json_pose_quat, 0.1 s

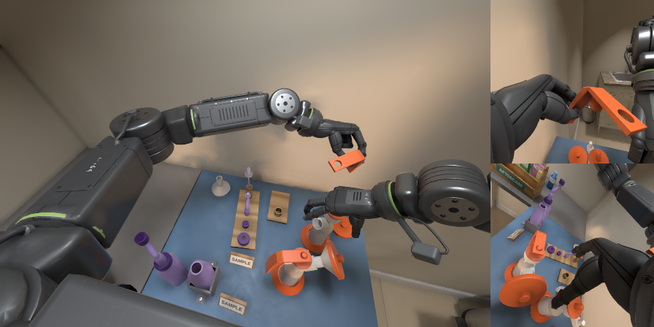R 341 -118 261, -1 1 -100, 21 98 1, 81, tips 12 -11 103, 20 89 104, 6 89 105, -8 33 55, -18 33 50. L 469 -150 335, -48 -57 -67, -51 80 -31, 6, tips 13 -30 104, 20 -49 105, 5 -49 106, -9 -35 47, -18 -35 43. Base. Camera 130 17 658, 63 16 -76, 24 -97 0
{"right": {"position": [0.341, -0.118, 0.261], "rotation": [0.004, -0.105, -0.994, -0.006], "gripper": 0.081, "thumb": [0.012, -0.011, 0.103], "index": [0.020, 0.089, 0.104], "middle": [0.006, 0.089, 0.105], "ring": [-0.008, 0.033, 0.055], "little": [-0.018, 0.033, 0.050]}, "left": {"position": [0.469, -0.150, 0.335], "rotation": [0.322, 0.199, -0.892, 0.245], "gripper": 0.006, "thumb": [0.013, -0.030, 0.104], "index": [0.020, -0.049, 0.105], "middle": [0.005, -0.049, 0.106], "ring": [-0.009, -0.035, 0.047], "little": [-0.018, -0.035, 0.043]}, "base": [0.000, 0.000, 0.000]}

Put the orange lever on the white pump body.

{"right": {"index": [0.020, 0.090, 0.105], "little": [-0.018, 0.033, 0.049]}, "left": {"position": [0.469, -0.189, 0.285], "rotation": [0.390, 0.218, -0.865, 0.227], "gripper": 0.000, "thumb": [0.014, -0.040, 0.101], "index": [0.019, -0.043, 0.103], "middle": [0.005, -0.043, 0.103], "little": [-0.018, -0.034, 0.043]}}
